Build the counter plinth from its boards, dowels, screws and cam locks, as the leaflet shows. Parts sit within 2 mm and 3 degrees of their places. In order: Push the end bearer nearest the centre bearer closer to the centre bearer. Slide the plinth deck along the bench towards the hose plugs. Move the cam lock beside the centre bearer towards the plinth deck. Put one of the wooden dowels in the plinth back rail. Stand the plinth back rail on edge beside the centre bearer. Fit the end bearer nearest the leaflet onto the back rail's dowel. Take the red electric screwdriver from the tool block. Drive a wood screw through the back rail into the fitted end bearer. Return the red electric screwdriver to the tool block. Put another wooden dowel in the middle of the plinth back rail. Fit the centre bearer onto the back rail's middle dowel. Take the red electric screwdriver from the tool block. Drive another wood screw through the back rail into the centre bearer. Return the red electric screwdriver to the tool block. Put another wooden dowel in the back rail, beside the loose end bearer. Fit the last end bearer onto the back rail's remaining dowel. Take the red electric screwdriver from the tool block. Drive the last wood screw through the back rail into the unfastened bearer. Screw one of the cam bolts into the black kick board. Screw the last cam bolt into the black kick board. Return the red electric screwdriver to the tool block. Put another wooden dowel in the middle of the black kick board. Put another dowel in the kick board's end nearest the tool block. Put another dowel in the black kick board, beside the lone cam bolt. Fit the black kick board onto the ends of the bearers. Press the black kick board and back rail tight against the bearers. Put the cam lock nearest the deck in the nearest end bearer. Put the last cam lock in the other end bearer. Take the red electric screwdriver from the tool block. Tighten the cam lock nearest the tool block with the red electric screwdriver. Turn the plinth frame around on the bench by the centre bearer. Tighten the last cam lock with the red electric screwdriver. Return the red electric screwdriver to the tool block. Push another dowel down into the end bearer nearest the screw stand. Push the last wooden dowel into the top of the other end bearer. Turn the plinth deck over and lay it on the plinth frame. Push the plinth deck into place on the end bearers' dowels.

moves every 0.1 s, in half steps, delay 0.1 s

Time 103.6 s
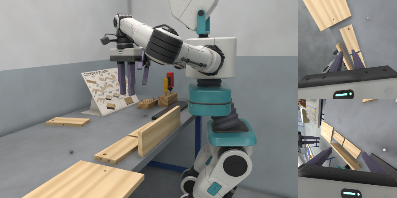C512 R486544582484573433513569571126e550530668 L478547483500600499425500566036e510502419

R402546495525508514500
R401546497527510516500
R401546497525510517500
R401544497525510517500
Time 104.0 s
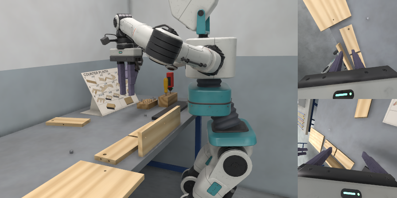C512 R468553581474581447512557581126e539531662 L478547482500600499425500566036e510502419

R401544497525510517500
R401544497525510517500
R402544498525510517500
R401542497527510518500
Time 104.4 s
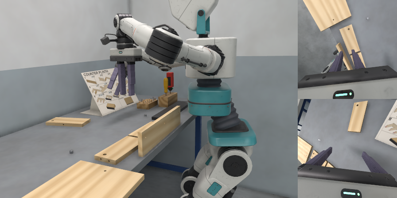C512 R444564580460586467512540591126e524531649 L478547482500600499425500566036e510502419

R401542497527510518500
R401542497525510517500
R402542498525510517500
R402540498525510517500
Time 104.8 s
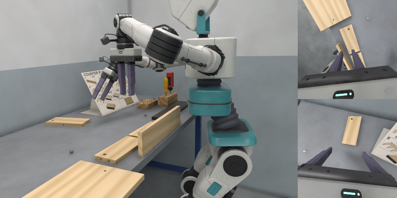C512 R425573579449585485514525596126e516530639 L478547482500600499425500566036e510502419

R402540498525510517500
R402538498525510517500
R407536497525508517500
R412534497524508516500
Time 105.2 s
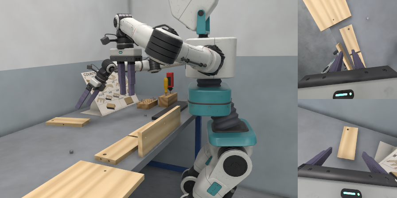C512 R404581578440580504519509598126e507530621 L478547482500600499425500566036e510502419

R442524498517506511500
R477508500
hold
hold
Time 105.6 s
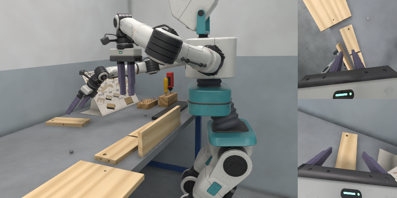C512 R394585578435575514521500598126e504530604 L478547482500600499425500566036e510502419

hold
hold
R500532503
R500560503500502500500
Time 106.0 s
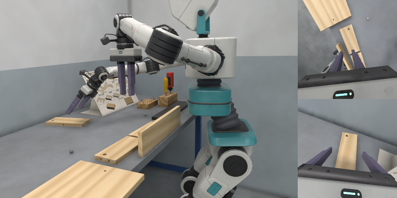C512 R394588578435575514521500598126e504531604 L478547482500600500425500566036e510502419

R500566503
R501556501
R500544503
R500536500
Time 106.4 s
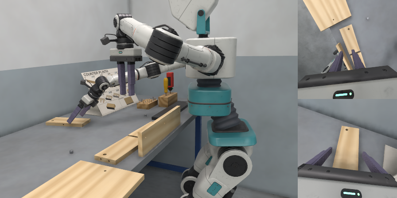C512 R394600579435575515522500597126e505536600 L478547482500600500425500566036e510502419

R499520499
R500506500
hold
R500500500500500500460
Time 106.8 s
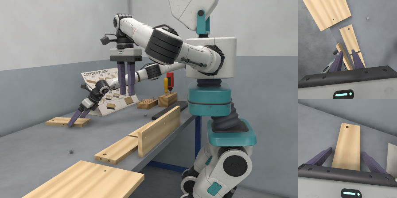C512 R394603579435575515522500597126e505538598 L478547482500600500425500566036e510502419

R500500500500500500460
R500500500500500500460
hold
R500500500500500500460
R501500499500500500490
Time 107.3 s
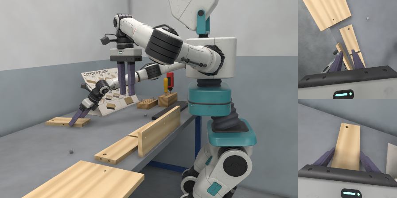C512 R394603579435575515522500597100e505538598 L478547482500600500425500566036e510502419

R501500499500500500490
R500500500500500500490
hold
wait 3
R500472500 L489490534511508503506
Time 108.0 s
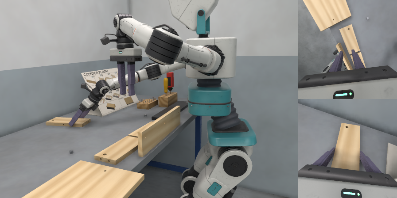C512 R394603579435575515522500597100e505538598 L478547482500600500425500566036e510502419

R501444499 L477478568524518504500
R510426499496498501500 L474472579527522504500
R527426493490494501500 L474472579528520506500
R548428489483488500500e518494600 L476474578528520506500
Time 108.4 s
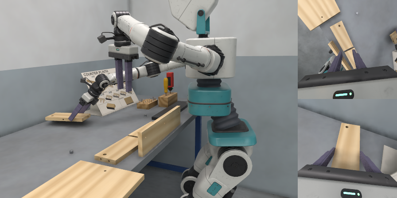C512 R396592578435575512521502598100e505533609 L473542496498599516434487574042e506501423

R567432485475484500500e529500612 L476474575527520504500
R576432486472482500500 L476474575527520504500
R581430485472482500500 L476472578528520506500
R582428481473482498500 L476472578528520506500e480498523
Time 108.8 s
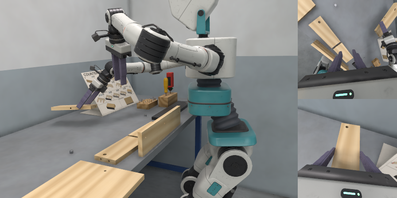C512 R408579576435576494511518598100e510532628 L468537511499594533445471578042e502501426

R582428481472480497500 L474472576528520506500
R581428482470480498500 L476470575528520506500
R582428483470482501500 L477470576528518506500
R584426482472482500500 L477470576528520506500
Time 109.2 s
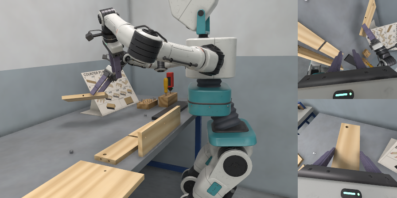C512 R429561572440572466496540591100e523531648 L462530530502584555460451577042e495502434

R584426482470480498500 L477470576528520506500
R582426481470480498500 L478470575530520504500
R582426483472482500500 L478472572528518506500
R584424482470482501500 L486482545518512504500
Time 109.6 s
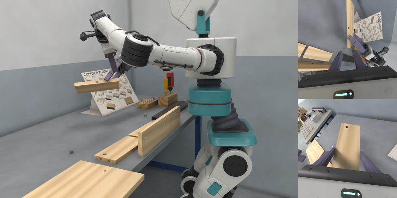C512 R447546568447563443485559580100e533531658 L457524547509570570474433570042e489506443

R581426485472482500500 L496492516
R552450490480488500500
R518480496492494500500
L499502499
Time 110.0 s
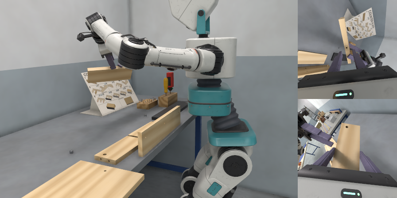C512 R461534566454554429478570568100e539531662 L456522551511567574478429567042e488507444

hold
hold
hold
L504518518501498499500
L508536537500498497500
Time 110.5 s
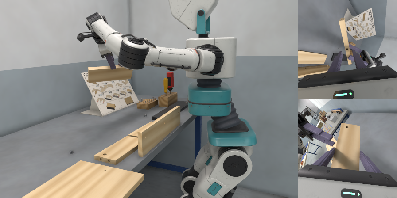C512 R461534566455553429477571567100e539531662 L456522550511567574478429567042e488507444

R500498500499500501500 L508544545e491506517
L507542547e489510523
L508540548e490512521
L508542548
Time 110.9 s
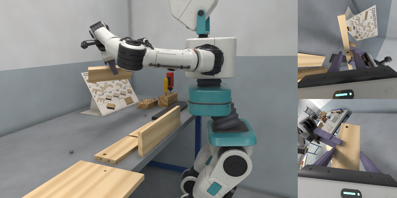C512 R461534566455553428477571567100e539531662 L457531560511567574476430567042e486509448

L508542548
L507540544
L504524524
L501506507
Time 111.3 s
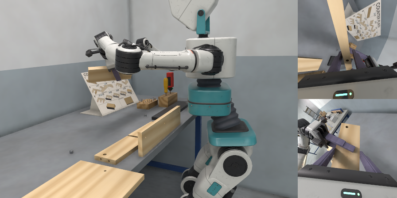C512 R461534566455553428477571567100e539531662 L459540570511567574476430567042e483512454

hold
L500500500500500500460
L500500500500500500460
L500500500500500500460
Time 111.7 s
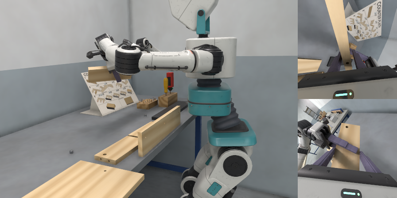C512 R461534566455553428477571567100e539531662 L459541571511567574476430567042e483512455

hold
L500498500500500500477
hold
hold
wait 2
